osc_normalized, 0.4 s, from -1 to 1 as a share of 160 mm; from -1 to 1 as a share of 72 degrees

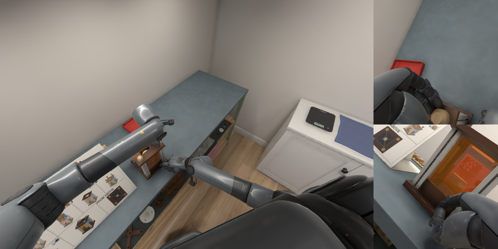R 486 -73 5, 22 25 -94, 64 69 34, 0, tips 35 77 94, 30 110 121, 6 40 65, -13 37 60. L 549 -43 203, -31 5 -95, -94 16 31, 30, tips 17 -24 123, 26 -70 125, 6 -70 124, -13 -40 67. Base. Camera 121 -26 799, 61 -23 -76, -35 -94 0

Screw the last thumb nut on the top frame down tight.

[0.000, 0.000, 0.000, 0.000, 0.000, 0.000, 1.00, 0.000, 0.000, 0.000, 0.000, 0.000, -0.006, 0.000, 0.000, 0.000, 0.000, 0.000, 0.000, 0.005, 0.008, -0.001, 0.000, 0.002, 0.444, 0.37, 0.000, 0.000, 0.000, 0.000, 0.000, 0.000, 0.000, 0.000, 0.000, 0.000, 0.000, 0.000, 0.000, 0.000, 0.000]
